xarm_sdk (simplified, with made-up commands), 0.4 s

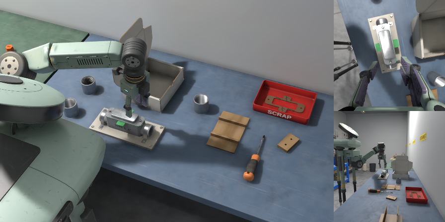R 566 -41 144, 6 12 -99, 98 -21 3, 56. Base. Camera -342 -640 1249, 61 32 -72, 43 -90 -5
arm.set_servo_cartesian([565.9, -40.9, 144.0, 178.3, -7.3, 77.8])
arm.set_gripper_position(399)
base.move(0.0, 0.0, 0.0)

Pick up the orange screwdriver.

arm.set_servo_cartesian([561.0, -137.3, 145.5, 176.0, -17.4, 61.0])
base.move(0.0, 0.2, 0.0)
